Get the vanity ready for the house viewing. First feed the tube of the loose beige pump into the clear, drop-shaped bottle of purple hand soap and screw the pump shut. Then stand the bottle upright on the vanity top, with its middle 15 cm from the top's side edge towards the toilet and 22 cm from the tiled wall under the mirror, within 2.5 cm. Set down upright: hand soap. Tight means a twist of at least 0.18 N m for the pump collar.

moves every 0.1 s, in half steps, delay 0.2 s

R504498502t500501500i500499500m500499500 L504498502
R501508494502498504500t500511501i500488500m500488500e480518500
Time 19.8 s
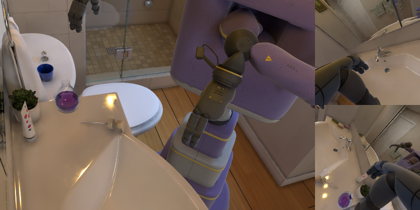C546 R469629450500600500457500410083t517489604i526592607m507592607e496541528 L547637365501600500542500591083t517511604i526408607m507408607e629605366

R498526482503496510500t500509503i500493502m500496501e451552508
R492540473505494516500t500506501i500496500m500496500e431578504 L502498500
R487558461508492523500t500504500i500497500m500497500
R484574448510490529500t500501499i500498499m500498499
R492574447507490531500i500497499m500497499
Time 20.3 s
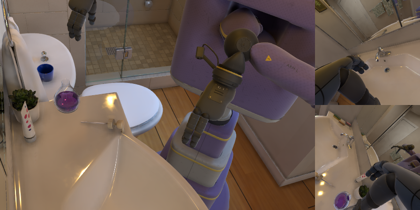C546 R467636445491600503460499408072t517497606i526585607m507585607e488550529 L547637365501600500542499591083t517511604i526408607m507408607e629605366

R502566454508490529500t500500499i500497500m500497500
R509562461506490527500t500510501i500492500m500495500
R521560468506492525500t500502500i500499500m500499500
R534558473506494523500t500511501i500492500m500496500e498670478
R543556471506492521500t500496499i500502500m500502500e511648465
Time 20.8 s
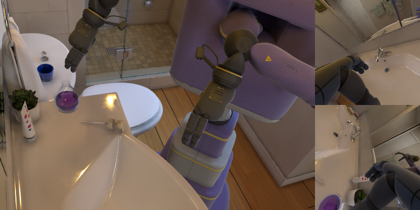C546 R466657432464593509470497405058t517504606i526578607m507578607e468596520 L547637365501600500542499591083t517511604i526408607m507408607e629605366

R561558469506490523500t500496499e524640452
R581566471508492525500e539642443
R593568472508492525500
R595566472506490525500
R590560476506492523500
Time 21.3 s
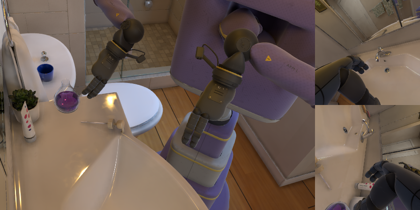C546 R480673425447584512476498403063t517501606i526580607m507580607e473627511 L547637365501600500542499591083t517511604i526408607m507408607e629605366

R582554479506492521500
R560554483505494516500
R537558489503496512500
R514554497
R500546502
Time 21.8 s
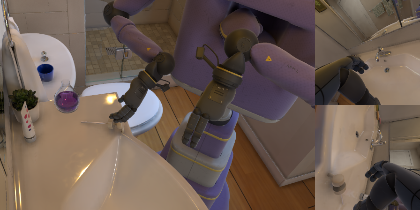C546 R500691418431571513482500402064t517501605i526580607m507580607e491654497 L547637365501600500542499591083t517511604i526408607m507408607e629605366

R496528504
Re494496498
hold
hold
hold
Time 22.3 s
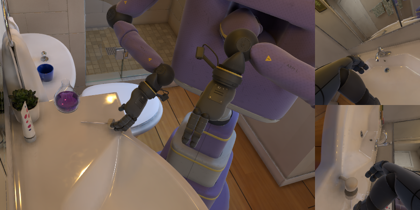C546 R499698418430571513483500402064t517501605i526580607m507580607e492654498 L547637365501600500542499591083t517511604i526408607m507408607e629605366

hold
R502496500
R502494500
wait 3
R498512506t500506500i500495500m500495500
R491528507
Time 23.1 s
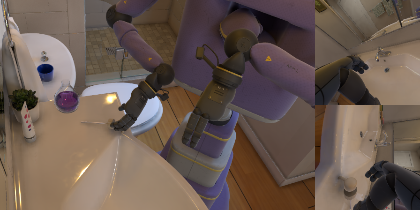C546 R499697418431571512483500402064t517501605i526580607m507580607e491654497 L547637365501600500542499591083t517511604i526408607m507408607e629605366

R489536509500498500500t500506500i500495500m500495500
R489534509t500505500i500495500m500495500
R491528507t500505500i500495500m500495500
R496520506t500504500i500495500m500495500
R500510504t500504500i500495500m500495500
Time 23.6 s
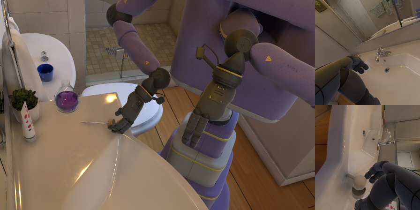C546 R496705420430571512483500401050t517508605i526573607m507573607e492654500 L547637365501600500542499591083t517511604i526408607m507408607e629605366

R500502502498500500500t500504500i500495500m500495500
Rt500504500i500495500m500495500
Rt500504500i500495500m500495500
Rt500504500i500494500m500494500
Rt500504500i500494500m500494500
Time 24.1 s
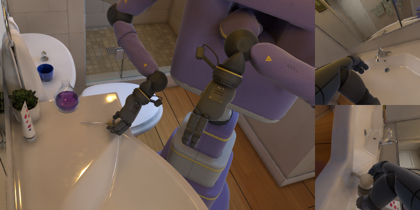C546 R496708420431571511484500401037t517513605i526566607m507566607e492654500 L547637365501600500542499591083t517511604i526408607m507408607e629605366

Rt500504500i500494500m500494500
Rt500499500i500500499m500494500
Rt501510499i500494498m500496499
Rt501521495i500487495m500493497
Rt502529491i500482492m500491496
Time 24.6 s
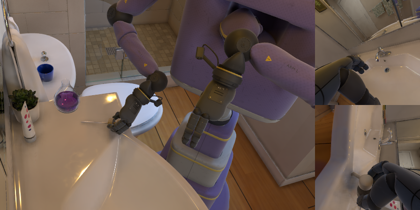C546 R496708420431571511484500401030t517515606i526560607m507560607e492654500 L547637365501600500542499591083t517511604i526408607m507408607e629605366

R502498502m500491497
Rt502528491i500481492m500489496
hold
Rt502524493i500483493m500490497
Rt502519495i500486495m500492498
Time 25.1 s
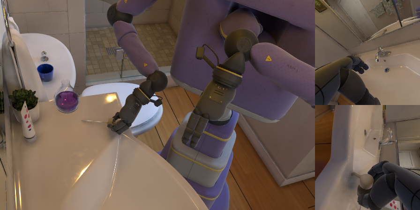C546 R496708420431571511484500401026t517518605i526559606m507559606e492654500 L547637365501600500542499591083t517511604i526408607m507408607e629605366

R502496500
R502476500
R500448500
R494422496493506491500
R491406491486514479500e470472501
R481398486477524466500t497519495e466466501
R475396484471530457500
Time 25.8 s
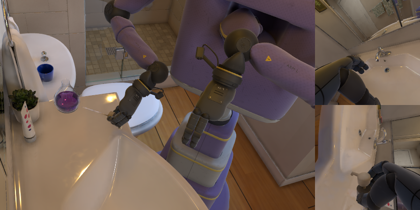C546 R495696420434575511480497402024t520518605i526558606m507558606e489652501 L547637365501600500542499591083t517511604i526408607m507408607e629605366

R473396482470532453500
R473396482468534451500
R471398486468534451500
R466404495468534453500
R453414510468532453500
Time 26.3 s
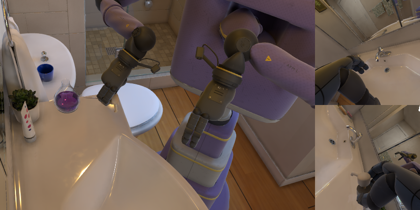C546 R489669415473596500450485415024t519518605i526558606m507558606e481643503 L547637365501600500542499591083t517511604i526408607m507408607e629605366

R442428527468532455500
R438450543475526464500t496519495
R442472549480520472500
R441482551484516477500
R437490559486514479500
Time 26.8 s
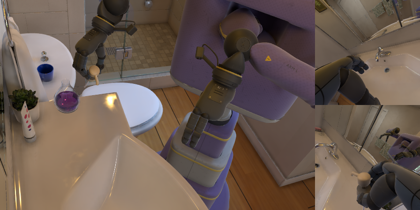C546 R475651420508597476424490435024t519518605i526558606m507558606e477631517 L547637365501600500542499591083t517511604i526408607m507408607e629605366

R432496567485514483500t497521494i500486495m500492498
R436500567487514485500t498524493i500484494m500491497
R445500558491512487500t499526492i500482493m500490497
R456500546493510489500i500482492
R467498535493508491500
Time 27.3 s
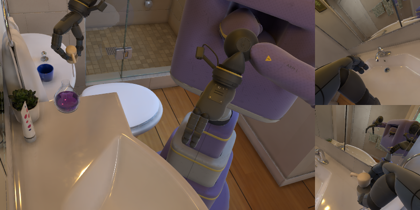C546 R459650436521590461416497446024t517519605i526558607m507558607e489634534 L547637365501600500542499591083t517511604i526408607m507408607e629605366

R484498519t498519495i500487495m500493498
Rt498518495
R504496502
hold
hold
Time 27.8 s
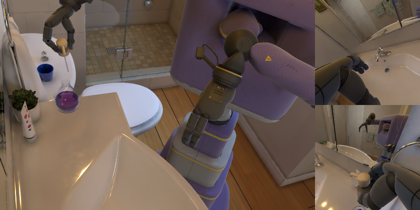C546 R453650442524587457413499450024t517519605i526558607m507558607e493637538 L547637365501600500542499591083t517511604i526408607m507408607e629605366

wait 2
R504498500
hold
R504498500500500498500
hold
R504496500500500500500
hold
R502498502494500501500
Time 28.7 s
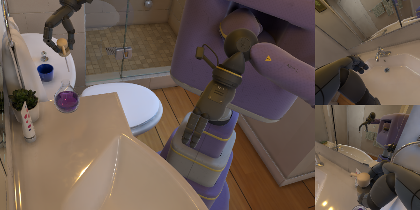C546 R453650442525587457413500450024t517519605i526558607m507558607e493637538 L547637365501600500542499591083t517511604i526408607m507408607e629605366

R501504506484500503500
R503510510474500504500
R503516510467500505500
R501530508471500506500
R502552504484500505500
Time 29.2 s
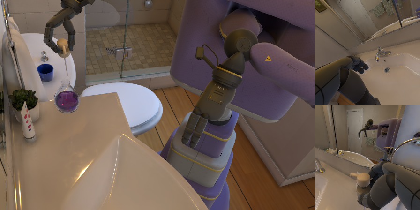C546 R453653442523579443414489451024t517519605i526558607m507558607e503644540 L547637365501600500542499591083t517511604i526408607m507408607e629605366

R502566502494500501500
R502568502
R504564502
R504560502
R504550500
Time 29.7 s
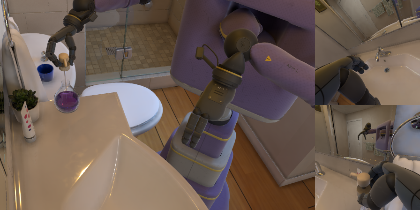C546 R452670443522574437414484452024t517519605i526558607m507558607e511649539 L547638365501600500542499591083t517511604i526408607m507408607e629605366

R504538500
R502522500
R502508502
Rt497518495
hold
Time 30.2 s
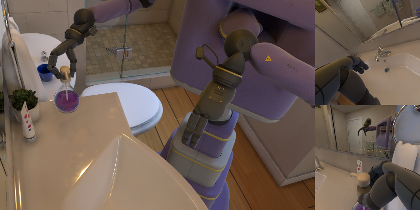C546 R452679443522574437414484452024t517519605i526558607m507558607e512651538 L547637365501600500542499591083t517511604i526408607m507408607e629605366

hold
R504498502
R505502506
R505504508
R504506504
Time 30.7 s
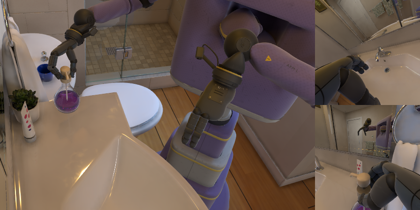C546 R452679443522574437414484452024t517519605i526558607m507558607e513651538 L547637365501600500542499591083t517511604i526408607m507408607e629605366

R504506502
R504506500
R502506500
R502506502t498520495
R504496502t498523493i500485494m500492497
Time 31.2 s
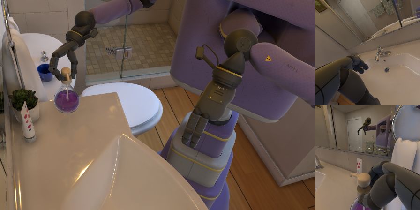C546 R453681444522574437414484452024t517519605i526558607m507558607e513651538 L547637365501600500542499591083t517511604i526408607m507408607e629605366

hold
hold
hold
hold
hold
R502496498504500496500t498518495i500487495m500493498
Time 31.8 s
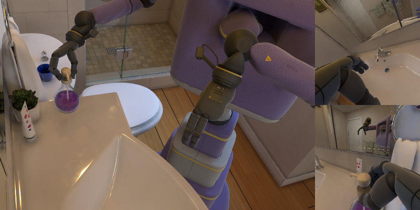C546 R453681444522574437414484452023t516519605i526558607m507558607e513651538 L547637365501600500542499591083t517511604i526408607m507408607e629605366

R499492494517500485500
R497490492526500478500
R496494496519500486500
R500500500
R504504502502500500500
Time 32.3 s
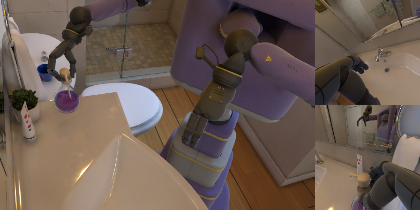C546 R452681443530579446413500451024t516519605i526558607m507558607e508650537 L547637365501600500542499591083t517511604i526408607m507408607e629605366

R504496502500500500500t499521494i500486494
Rt499523493i500485494m500492497
hold
hold
hold
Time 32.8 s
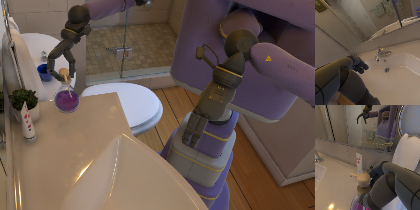C546 R452681443531579447413501451024t516519605i526558607m507558607e506649536 L547638365501600500542499591083t517511604i526408607m507408607e629605366

hold
R504496502493500507500t499521494i500486494
R504496504485500515500t499518495i500487495m500493498
R502496504481500516500
R502496502481500514500
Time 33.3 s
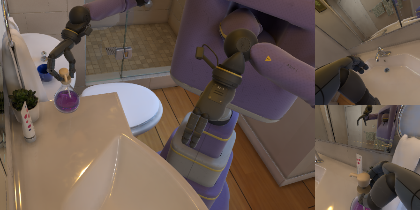C546 R452681443528579445413496451024t516519605i526558607m507558607e507650536 L547638365501600500542499591083t517511604i526408607m507408607e629605366

R502496500487500509500
hold
hold
hold
R504498500
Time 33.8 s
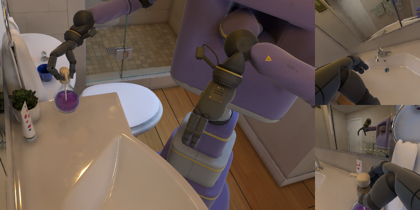C546 R452680443521574436414483452024t516519605i526558607m507558607e512651538 L547637365501600500542499591083t517511604i526408607m507408607e629605366

hold
R504502500
R504504500
R504504500
R502504502
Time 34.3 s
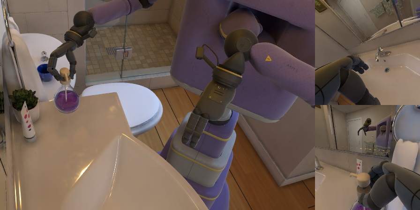C546 R452681443521574436414483452024t516519605i526558607m507558607e512652537 L547637365501600500542499591083t517511604i526408607m507408607e629605366

R502506502
R504506500
R504506500
R504506502
R504496502t500519495
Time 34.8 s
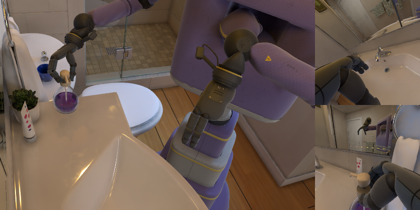C546 R452683443521574436414483452024t516519605i526558607m507558607e513652537 L547637365501600500542499591083t517511604i526408607m507408607e629605366

Rt500521494i500486494m500492497
hold
hold
Ri500486495
hold
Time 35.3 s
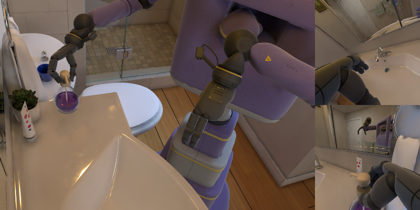C546 R452683443521574436414483452023t516519605i526558606m507558606e513652537 L547638365501600500542499591083t517511604i526408607m507408607e629605366

Rt500519495i500487495m500493498
hold
hold
hold
hold
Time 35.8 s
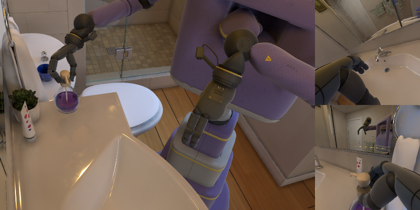C546 R452683443521574436414483452023t517519605i526558606m507558606e513652537 L547637365501600500542499591083t517511604i526408607m507408607e629605366

hold
hold
hold
hold
hold
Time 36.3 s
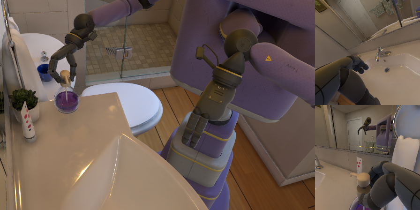C546 R452683443521574436414483452023t517519605i526558606m507558606e513652537 L547637365501600500542499591083t517511604i526408607m507408607e629605366

hold
hold
hold
hold
hold
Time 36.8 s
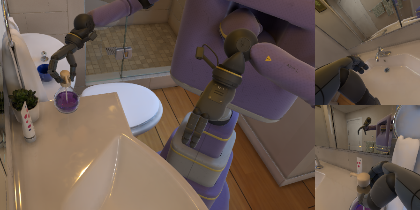C546 R452683443521574436414483452023t517519605i526558606m507558606e513652537 L547637365501600500542499591083t517511604i526408607m507408607e629605366

hold
hold
hold
hold
hold
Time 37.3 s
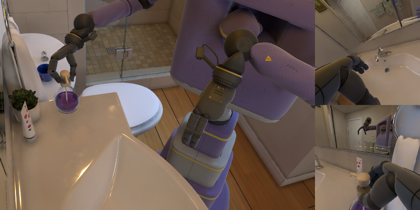C546 R452683443521574436414483452023t517519605i526558606m507558606e513652537 L547637365501600500542499591083t517511604i526408607m507408607e629605366

hold
hold
hold
Rt499517496i500488496m500494498
Rt499512499i500495498m500500499
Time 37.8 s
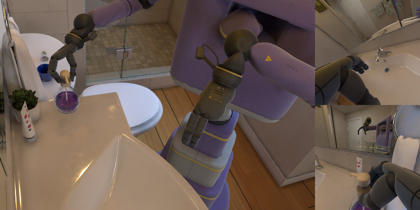C546 R452683443521574436414483452023t517519605i526558606m507558606e513652537 L547637365501600500542499591083t517511604i526408607m507408607e629605366

Rt497490502i500515500m500519500
Rt499467497i500535496m500537496
R502498500t501456489i500549487m500544490
Rt501463486m500538486
Rt501479487
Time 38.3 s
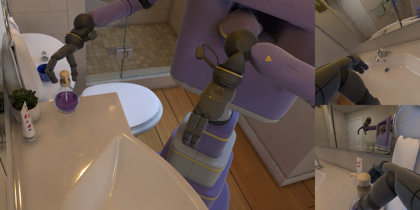C546 R452683443521574436414483452083t516492605i526591604m507591604e513652537 L547637365501600500542499591083t517511604i526408607m507408607e629605366

Rt501490492i500509494m500509494
hold
Rt500498497
Rt500499498
R502498502500502500500t500501501i500497503m500497503
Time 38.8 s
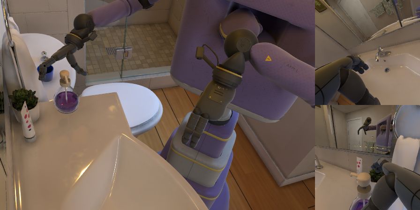C546 R452683443521574436414483452083t517470591i526612592m507612592e513652537 L547637365501600500542499591083t517511604i526408607m507408607e629605366

R504512502492512495500t500504504i500495504m500495504
R506528501485522491500i500495504m500495504
R508540501479530486500t500503503i500495504m500495504
R506546501477534486500i500495504m500495504
R506548501477536486500t500501502i500495504m500495504
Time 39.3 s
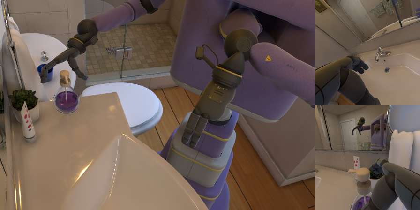C546 R452688442517568429408485463083t517473594i526608596m507608596e517655535 L547637365501600500542499591083t517511604i526408607m507408607e629605366

R508548501477536486500t500499499i500495504m500495504
R508546501477534484500t500497497i500494504m500494504
R508544501479532486500i500494503m500494503e533518471
R506536501483526489500i500494503m500494503
R504526502487520491500i500495503m500495503
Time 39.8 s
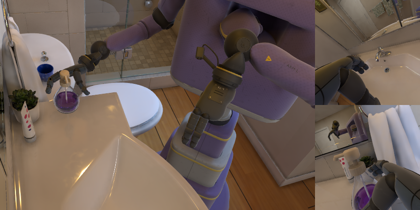C546 R453701442500549413400494497083t517472594i526600603m507600603e534665525 L547637365501600500542499591083t517511604i526408607m507408607e629605366

R504514500492512495500i500495503m500495503
R504504500i500495502m500495502
Ri500495501m500495501
R502498500500500500500i500495500m500499500
Ri500495500m500501500
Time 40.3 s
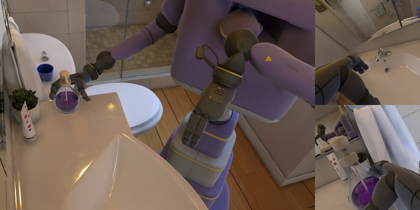C546 R453706442491542410400500510083t517471593i526592606m507592606e537667522 L547637365501600500542499591083t517511604i526408607m507408607e629605366

Ri500495500
hold
Ri500495500
hold
hold
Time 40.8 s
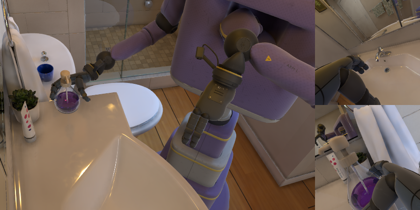C546 R453706442491542410400500510083t517471593i526590606m507590606e537667521 L547637365501600500542499591083t517511604i526408607m507408607e629605366

Ri500499500m500499500
Rt500504503i500495501m500497501
Rt500512507i500487501m500493501
Rt500520511i500479501m500489502
Rt501523509i500478500m500490501
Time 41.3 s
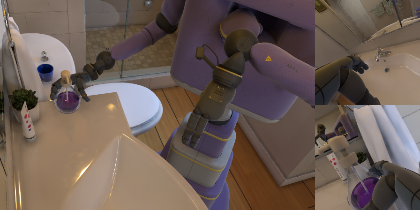C546 R453706442491542410400500510083t517473594i526588607m507588607e537667521 L547637365501600500542499591083t517511604i526408607m507408607e629605366

Rt501520506i500476497m500487499
Rt500527506i500477496
Rt499528504i500475495m500486498 Lt500497501i500503500m500503500
Rt499529504i500474495m500485498 L504498502500496504500t500491502i500506501m500505501
R502496500t498529504 L504498504497492508500t500488503i500509501m500505501
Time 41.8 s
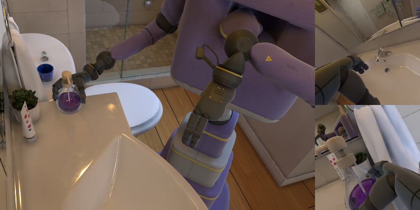C546 R453706442491542410400500510080t519485602i526581607m507581607e537667521 L547637365501600500542499591083t517511604i526408607m507408607e629605366

R506484495 L504498504495488512500t500494501i500504500m500504500
R513466489 L505498506495484516500t500498499i500503499m500503499
R524446478498498502500t498533503i500468494m500478498 L507500507496480518500t500500499i500503499m500503499
R539436469500494502500 L507502507496480518500t500499499i500504500m500504500
R554446456502482504500e520500498 L507504507496480518500t500494500i500505500
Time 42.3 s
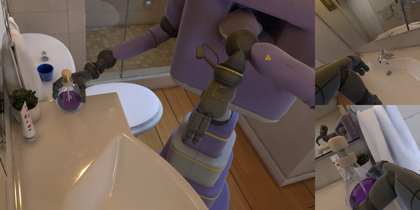C546 R455702440491543410400500510080t520488604i526584607m507584607e542669518 L547638366491600497532506595070t517501606i526416607m507416607e629607366

R569468442501470508500e486492529 L507504507496480518500t500479500i500515500m500508500
R576486434501464510500e460488541 L505506508498482520500t500496500i500503500m500502500
R578492432501462508500e449490534 L503506508498482520500t500506500i500499500
R580494433503460508500 L503508506501480514500m500496500
R580492431503460510500 L503508506503480508500
